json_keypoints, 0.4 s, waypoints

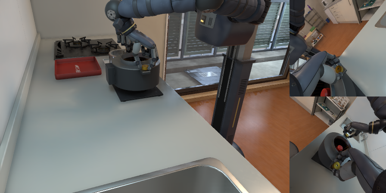R 521 -21 158, 0 0 -100, -1 100 0, 19, tips 15 31 124, 24 65 125, 5 64 124, -10 40 63, -21 39 56. L 519 216 158, 0 0 -100, 95 -33 0, 18, tips 15 -31 123, 25 -64 125, 5 -64 124, -10 -40 62, -21 -40 56. Base. Camera 784 979 454, -29 -83 -47, -95 32 2
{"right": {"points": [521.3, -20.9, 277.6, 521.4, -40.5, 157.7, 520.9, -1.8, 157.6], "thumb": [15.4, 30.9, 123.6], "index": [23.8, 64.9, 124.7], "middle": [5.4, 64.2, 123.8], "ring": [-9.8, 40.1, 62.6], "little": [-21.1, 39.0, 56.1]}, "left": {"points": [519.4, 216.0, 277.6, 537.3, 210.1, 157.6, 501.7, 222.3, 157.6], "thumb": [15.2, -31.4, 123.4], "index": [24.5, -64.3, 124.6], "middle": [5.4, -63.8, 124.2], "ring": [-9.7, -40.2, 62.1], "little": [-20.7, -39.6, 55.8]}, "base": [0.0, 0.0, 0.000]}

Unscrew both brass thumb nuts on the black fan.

{"right": {"points": [521.1, -19.1, 278.8, 527.6, -28.9, 158.8, 515.0, -9.8, 158.8], "thumb": [19.2, 62.5, 109.8], "index": [21.7, 46.7, 118.9], "middle": [5.7, 49.3, 117.9], "ring": [-9.7, 40.2, 58.7], "little": [-20.8, 39.2, 53.3]}, "left": {"points": [518.1, 216.7, 278.4, 529.7, 219.2, 158.5, 507.5, 213.8, 158.4], "thumb": [19.2, -62.0, 110.4], "index": [21.2, -48.7, 119.6], "middle": [5.2, -48.9, 117.5], "ring": [-9.7, -40.1, 58.2], "little": [-20.7, -39.3, 53.1]}, "base": [-0.1, 0.0, 0.000]}
